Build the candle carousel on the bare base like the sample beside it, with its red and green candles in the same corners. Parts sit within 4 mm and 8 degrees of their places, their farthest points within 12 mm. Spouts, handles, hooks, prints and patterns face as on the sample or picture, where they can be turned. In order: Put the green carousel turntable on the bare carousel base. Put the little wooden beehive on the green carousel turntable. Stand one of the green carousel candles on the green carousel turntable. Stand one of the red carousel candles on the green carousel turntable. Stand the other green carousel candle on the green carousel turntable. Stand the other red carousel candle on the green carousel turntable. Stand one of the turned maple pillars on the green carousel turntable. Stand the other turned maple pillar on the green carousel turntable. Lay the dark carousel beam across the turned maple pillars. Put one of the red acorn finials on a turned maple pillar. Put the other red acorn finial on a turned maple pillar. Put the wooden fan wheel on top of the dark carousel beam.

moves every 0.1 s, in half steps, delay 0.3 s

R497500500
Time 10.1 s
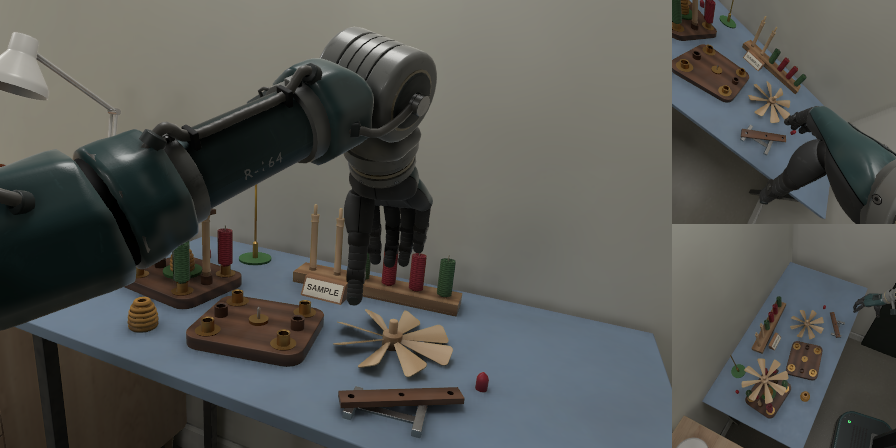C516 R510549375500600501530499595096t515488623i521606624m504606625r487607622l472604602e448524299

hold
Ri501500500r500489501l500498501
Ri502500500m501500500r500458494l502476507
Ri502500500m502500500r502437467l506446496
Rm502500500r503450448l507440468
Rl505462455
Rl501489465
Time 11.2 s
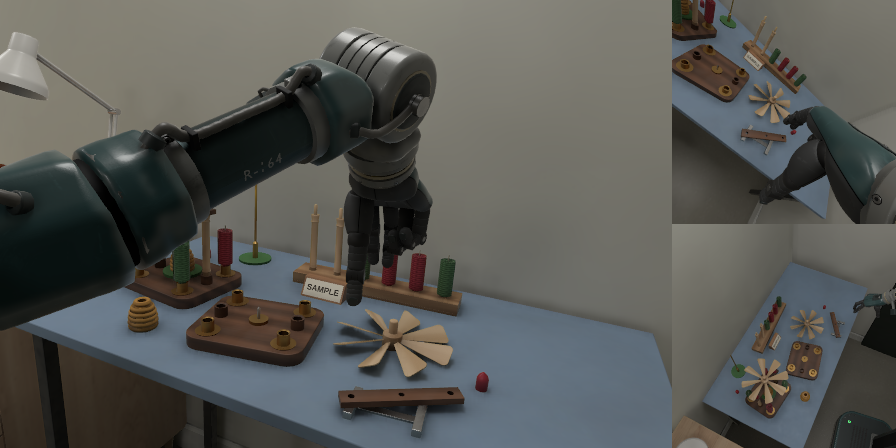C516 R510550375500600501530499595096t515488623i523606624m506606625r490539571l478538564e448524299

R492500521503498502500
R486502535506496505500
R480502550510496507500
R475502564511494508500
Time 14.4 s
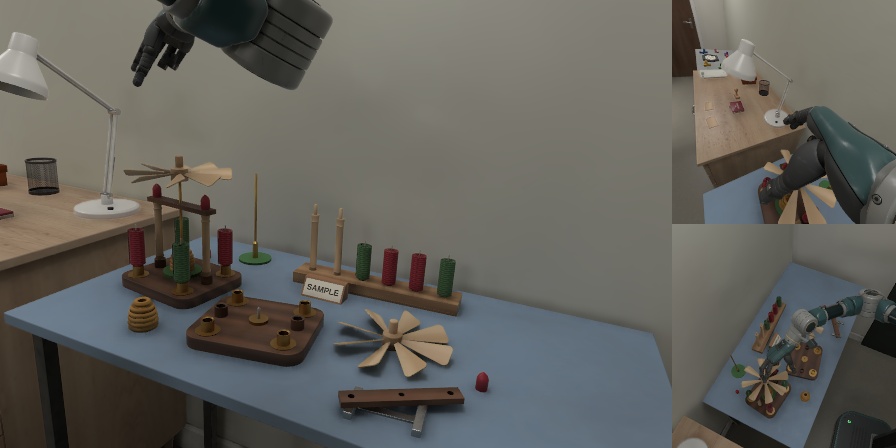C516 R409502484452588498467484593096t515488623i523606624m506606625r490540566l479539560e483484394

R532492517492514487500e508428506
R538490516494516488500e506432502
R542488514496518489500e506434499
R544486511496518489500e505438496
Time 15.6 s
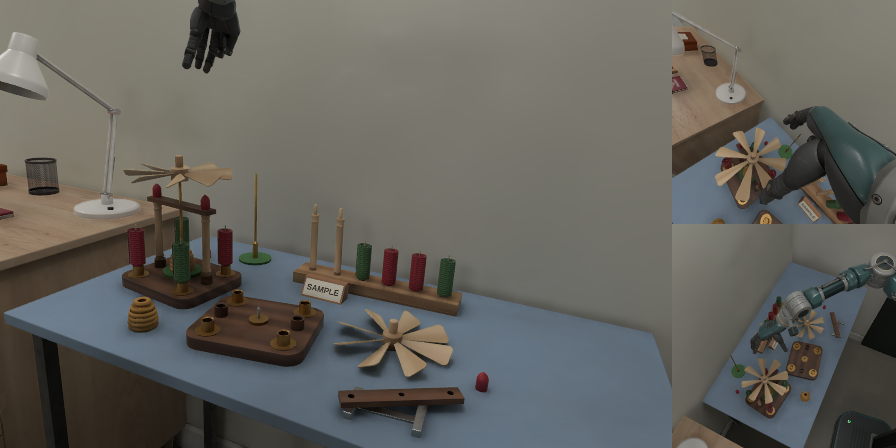C516 R434496493470595499498500600096t515488623i523606624m506606625r490540566l479539560e486446394

R506494499
hold
hold
R497500498
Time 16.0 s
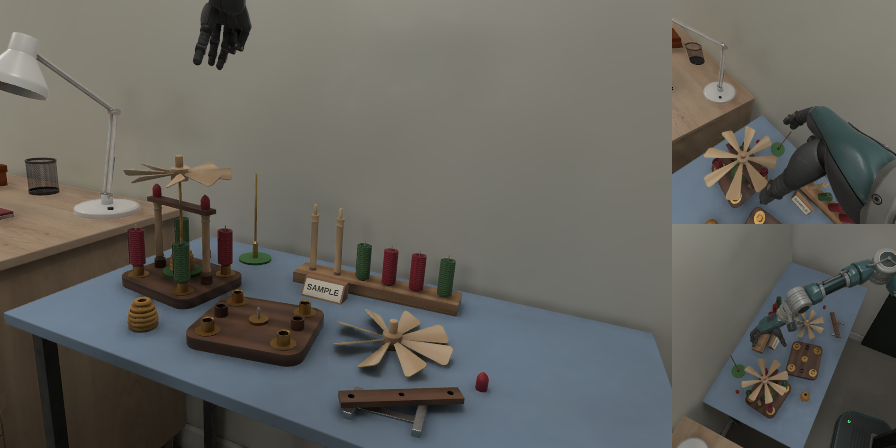C516 R438494493471596501502500600096t515488623i523606624m506606625r490540566l479539560e486443393

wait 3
R495498496
R494498495
hold
hold
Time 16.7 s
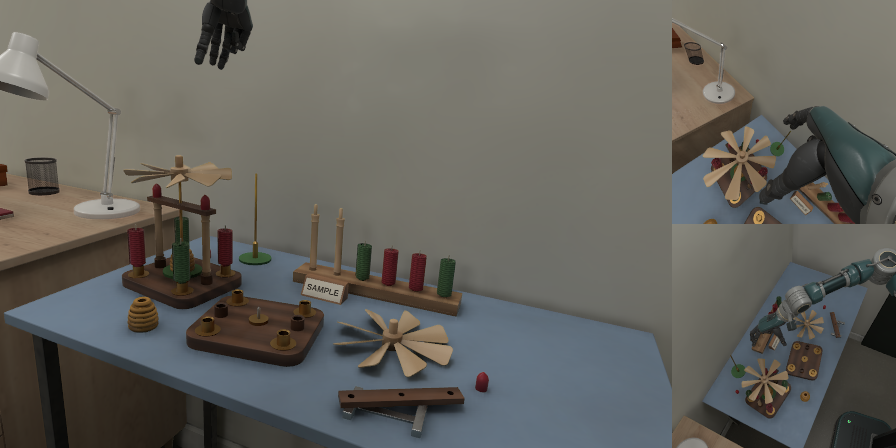C516 R438494494471596501502500600096t515488623i523606624m506606625r490540566l479539560e487443392

hold
B502499500
B509495499
B519489499
R500502503 B529483498
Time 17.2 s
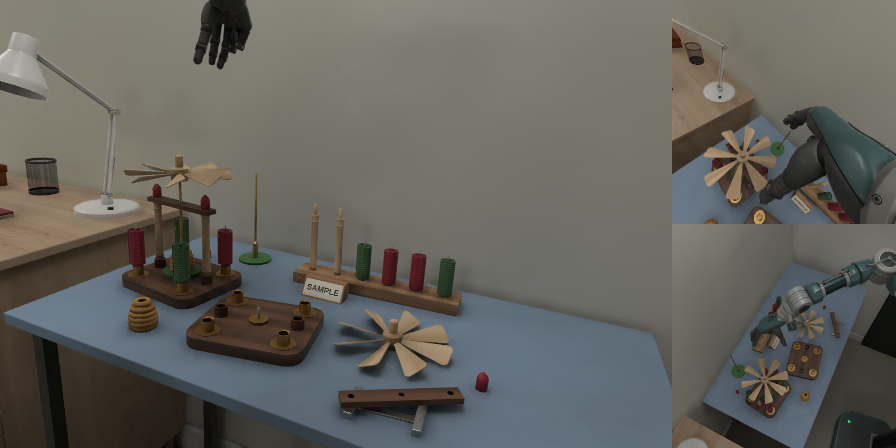C516 R438494493471596501502500600096t515488623i523606624m506606625r490540566l479539560e487443392

B536479498
B541476497
B544474497
B544474497
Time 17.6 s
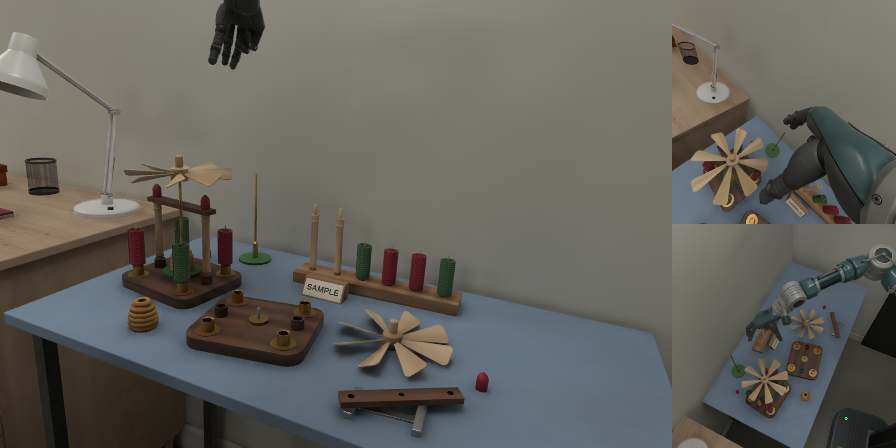C516 R448494501471596501503500600096t515488623i523606624m506606625r490540566l479539560e496443400

B541476498
B536479498
B529483498
B520488498
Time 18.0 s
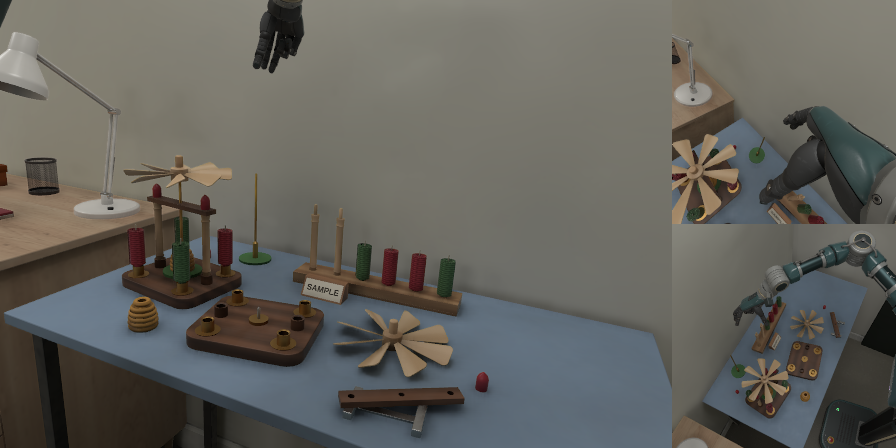C516 R465494515471596501504500600096t515488623i523606624m506606625r490540566l479539560e512443413

B510494499
hold
hold
hold
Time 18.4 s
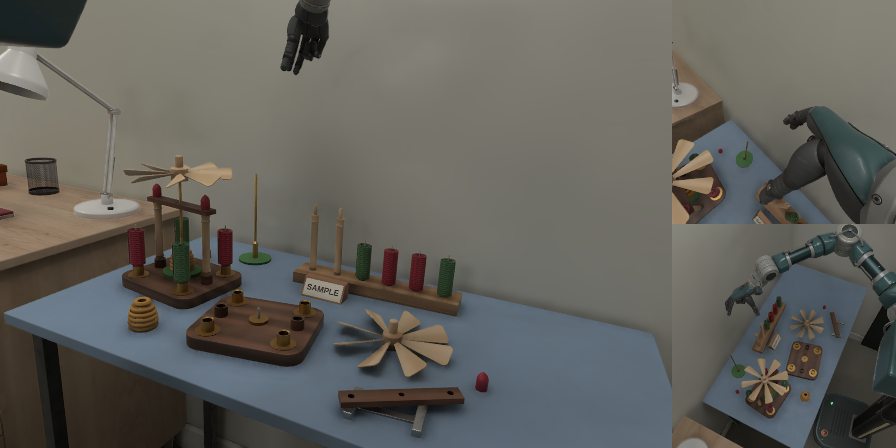C516 R474494522471596501504500600096t515488623i523606624m506606625r490540566l479539560e520442419

hold
hold
hold
hold
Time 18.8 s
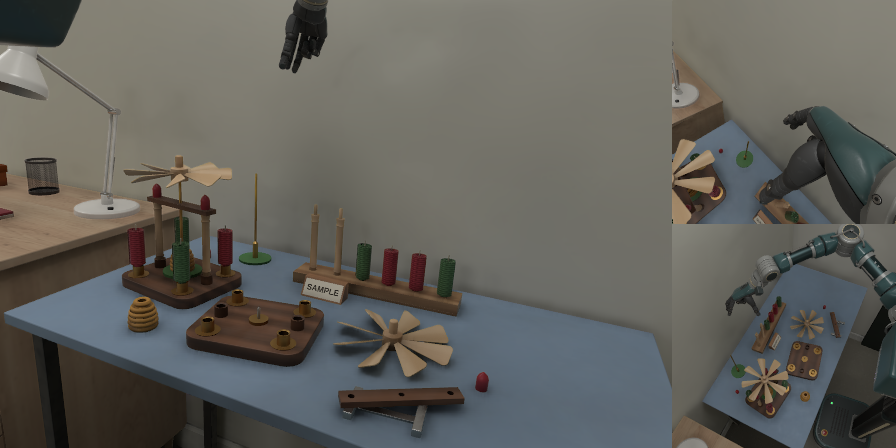C516 R473494521472596502504500600096t515488623i523606624m506606625r490540566l479539560e520442419

hold
R495500496
R497506498e499510502
R497516498e499520502
